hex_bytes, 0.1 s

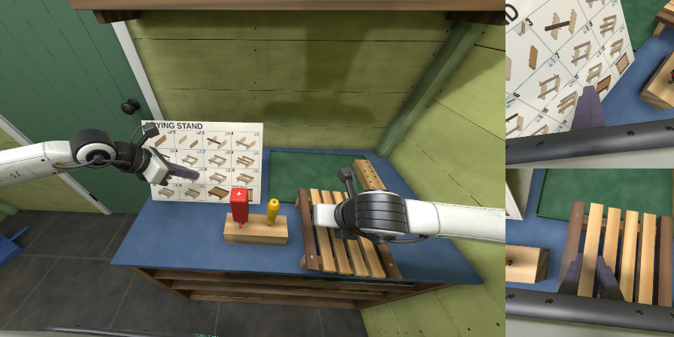R 208 467 250, 4 90 44, 100 0 -9, 27. L -192 406 377, 46 77 44, 70 0 -72, 0. Base. Head 5 45. Camera 1358, 0 71 71, 100 0 0

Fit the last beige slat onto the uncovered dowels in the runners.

81C8007E380C8007E6AC2800800800800800800FFD800800800800800
